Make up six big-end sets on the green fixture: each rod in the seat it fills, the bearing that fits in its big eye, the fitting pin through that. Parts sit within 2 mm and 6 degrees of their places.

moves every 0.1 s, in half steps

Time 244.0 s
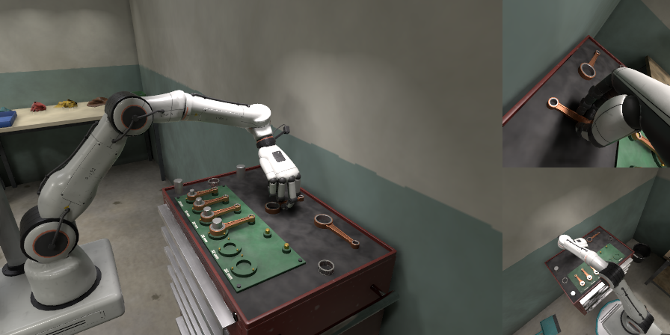C524 R530637478500600503552503415012t522549676i534581678m509583677r486557591l470556582e424552445

Rt504536485i496481492m499483492r500500496l501501496
Rm499483492r500500496
Rr500501496l501501497
Rr500501496l500501497
hold
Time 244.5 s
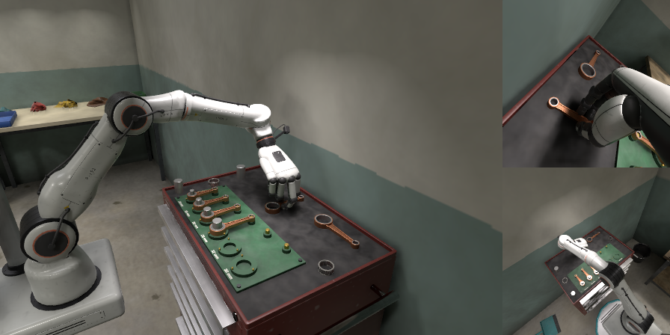C524 R530637478500600503552503415011t521549676i533581678m509583677r486558585l470557577e424552445

R495486496r499501496l500501497
R494462494
R485438476r499501497l500501497
R470430448500502500500
R454446422r500502498l500501499
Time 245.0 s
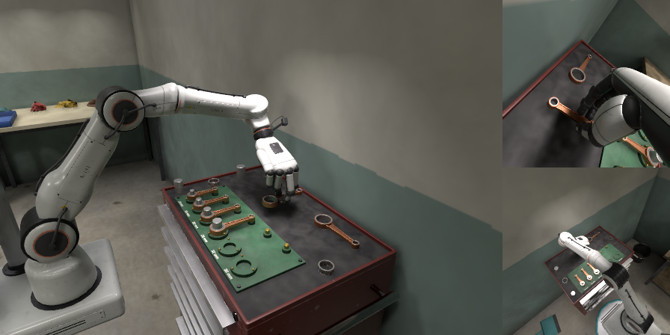C524 R526627473500600503551503414011t521549676i533581678m509583677r486559580l469559573e419546440

R445474412500502500500
R441494405
R440498403498504501500
R441498405
R441500405497504499500
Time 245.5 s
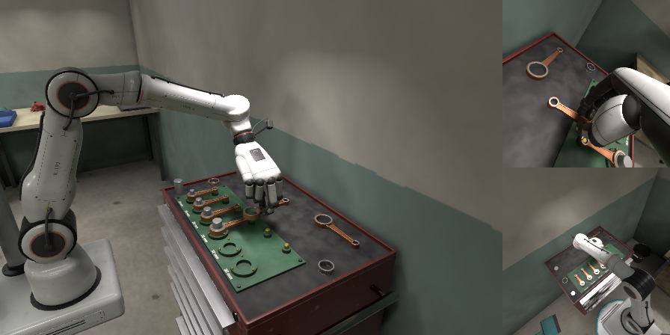C524 R511624448501600504550503413011t521550676i533581678m509583677r486560579l469559572e401534424

R440504408
R440510408
R453512424497502502500
R468510449
R485504476498502501500
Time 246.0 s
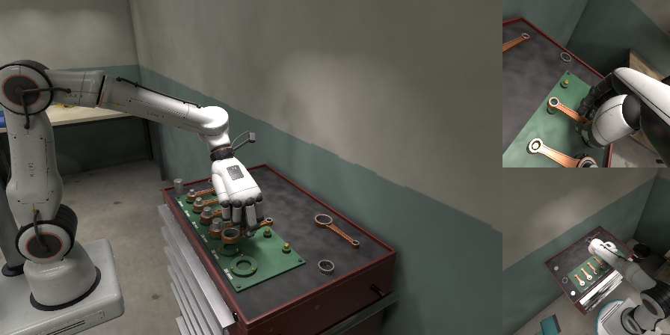C524 R498627427501600503549502413011t521549676i533581678m509583677r486560579l469559572e385529415

R495500492
hold
hold
hold
hold
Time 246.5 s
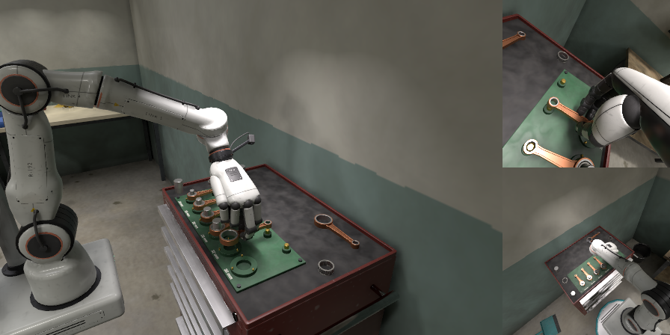C524 R497627426501600503548502412011t521549676i533581678m509583677r486560579l469559572e385529415

Rt503535486m499482492r499501500
R497500499
hold
hold
hold
R500500500498500501500
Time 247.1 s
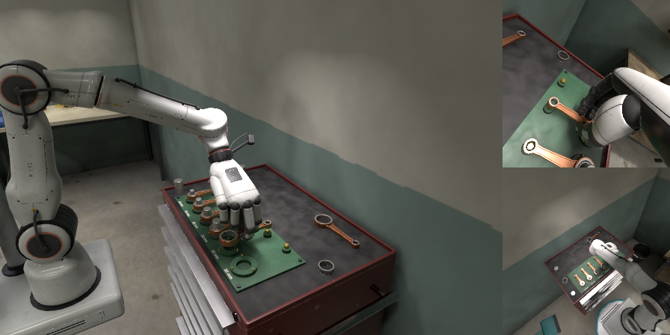C524 R497627426501600503548502412011t521549676i533581678m509582678r485561580l469559572e385529415

R502504499498500504500
R502506499
R499508498
R499508498
R499508498
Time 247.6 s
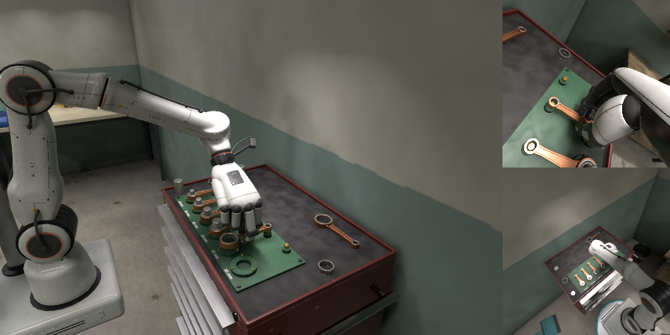C524 R497630426499600502548502412011t521549676i533581678m509582678r485561580l469559572e387530416

R499508498
R497510499
R498510501
R500506500
R499500498
hold
Ri497482493m498482490
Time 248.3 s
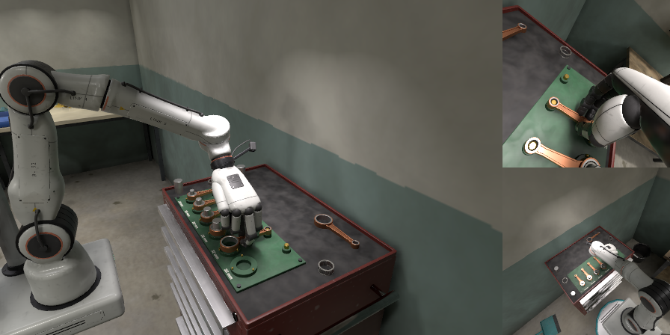C524 R497632426500600502548502412011t521549676i533581678m509582678r485561580l469559572e388530416

Rt503532488i498484494m498483492
Rt501515496i499493498m500492497
Rt501500500i499500500m501500500
Rt500499500i499501500m501501500
Rt500499500i500502500m500502500
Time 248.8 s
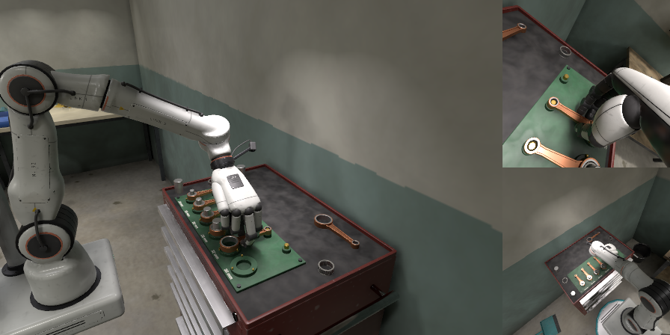C524 R497632426499600502548502412016t521547677i533583678m509584678r485561580l469559572e388530416

Rt500499500i500502500m500502500
Rt500497500i500504500m500504500
Rt500494500i500507500m500506500r500499502l501497504
Rt500495500r500497509l500498504
Rt500498500r500498506l501498508
hold
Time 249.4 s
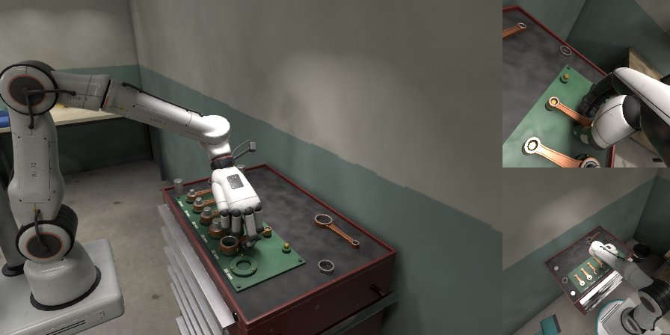C524 R497633426499600502548502412028t521541677i533591678m509591678r485558587l469557578e388530416

R500488500r500500503
R500474500l500500502
R505464497500494500500r500500503l500500502
R512462493500488500500i501501500m500501500r500500503l501500502
R527472483500478500500t500494500i501507500m500506500r500500503
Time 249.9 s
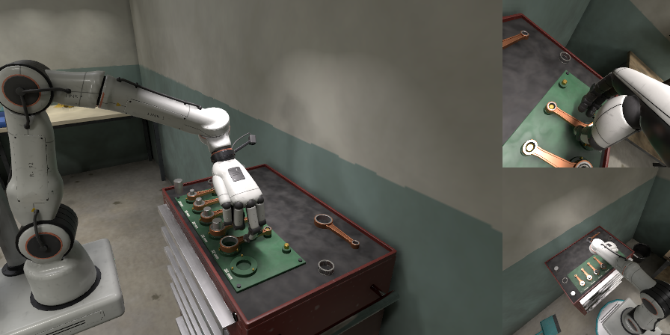C524 R499626425499600502552502414028t521541677i533591678m509591678r485558591l469556583e386529415

R545488477499464498500t500491500i500509500m500509500r500500503l501499501
R555498471499456498500r500499502l500499501
R559500470502452499500
R561500469501452497500
R561498469500450496500
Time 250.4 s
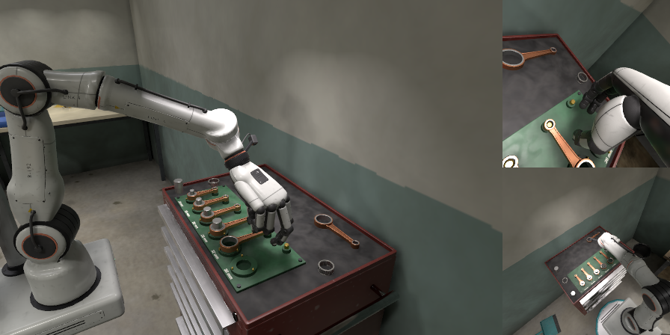C524 R513625418498600501581502442046t521533677i533600678m509600678r486557594l469555584e388530413

R561498469502450496500
R560498468502452496500
R558496469501456494500
R553498472501460494500l501500500
R552500470502458496500
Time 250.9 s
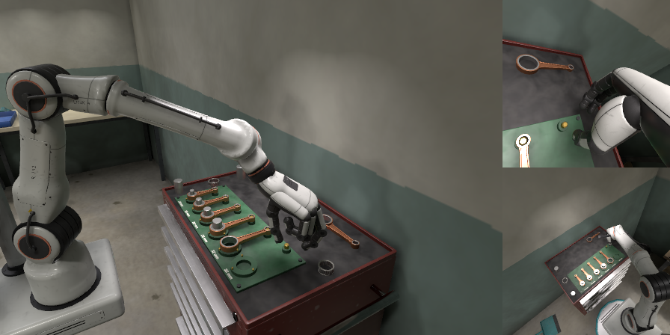C524 R530625411498600500598502482046t521533677i533600678m509600678r486557594l469555584e398532411

R550502471501460497500
R551506473502460496500
R552516474502460496500
R553524472502458496500
R543526478502466496500
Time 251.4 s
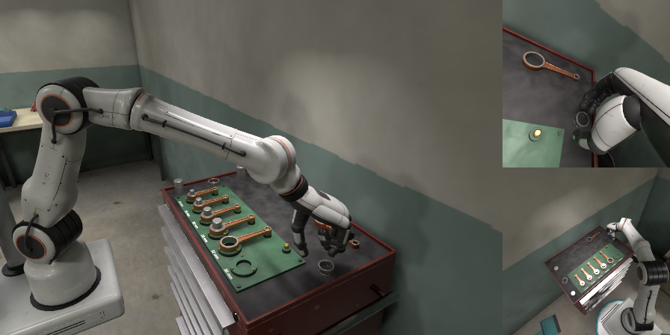C524 R544628403499600500598501522046t521532677i533600678m509600678r486557594l470555584e415538405

R527520486502478496500
R510510494503490498500
R501504497502498499500
R497500499
hold
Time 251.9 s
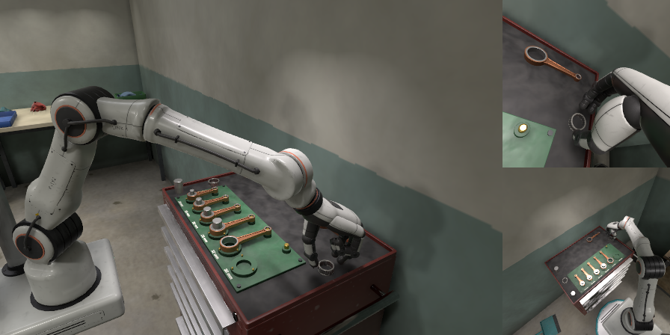C524 R548631401499600501595500532046t521532677i533600678m509600678r486557594l470555584e420541403

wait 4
R497496502
hold
hold
hold
R497506499
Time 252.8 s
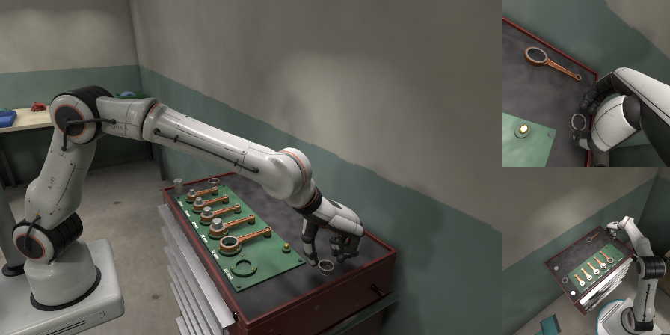C524 R548631401500600501595500532046t521532677i533600678m509600678r486557594l470555584e420541403

R497512499
R497516499
R497516499
R498514501
R498510501
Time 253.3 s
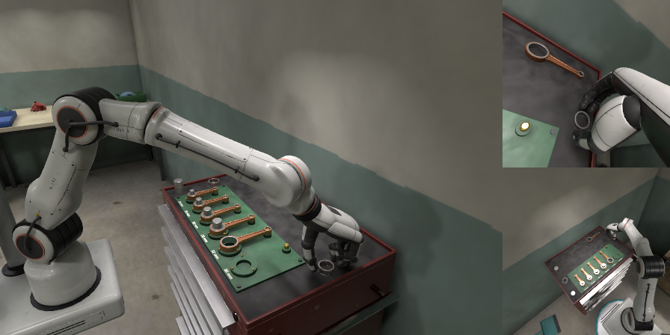C524 R548635401500600501595500532046t521532677i533600678m509600678r486557594l470555584e421542403

hold
hold
hold
Rt500505500i500494500m500494500
hold
Rt500505500i500494500m500494500
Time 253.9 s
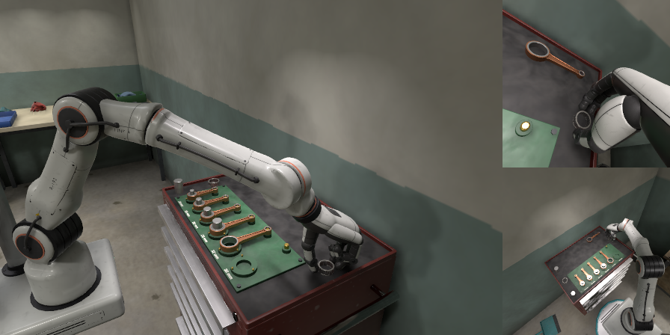C524 R548636401500600501595500532038t521536677i533595678m509596678r486557594l470555584e421542403

Rt500504500i500494500m500494500
Rt500499500i500494500m500498500
Rt500502499i500499499m500498499
Rt501507498i500499499m500497498r500500498l500500499
Rt501513497i500497498m500496498r500500496l501500496
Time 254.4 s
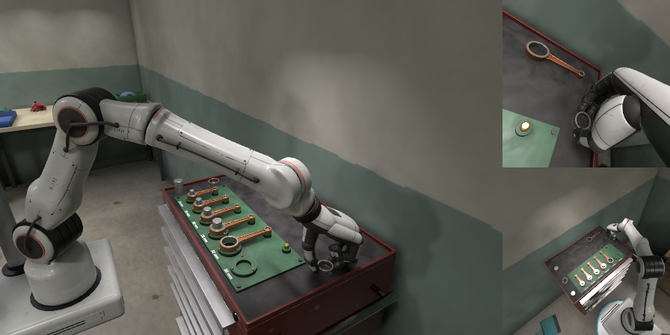C524 R548636401500600501595500532034t521537676i534592678m509592678r486557593l470555584e421542403

Rt501511498i499496499r500500496
Rr500500496l501501496
Ri499495499m499495498r500501496l501501496
Rr500501496
Rr500501496l500501497
